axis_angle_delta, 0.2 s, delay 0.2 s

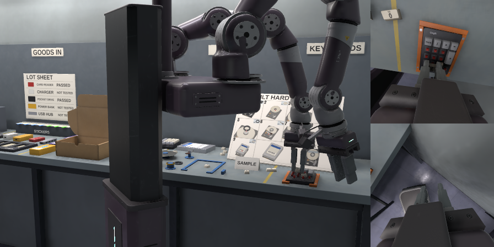R 339 -287 949, 30 -10 -95, -3 -100 9, 28. L 429 -18 896, -1 0 -100, 65 -76 -1, 17. Base. Camera -491 -983 1245, 45 88 -15, 89 -46 0

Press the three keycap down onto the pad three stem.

right position: 0.0 0.0 0.0
left position: 0.1 0.0 -0.7; gripper: 1.2
base: 0.0 0.0 0.0
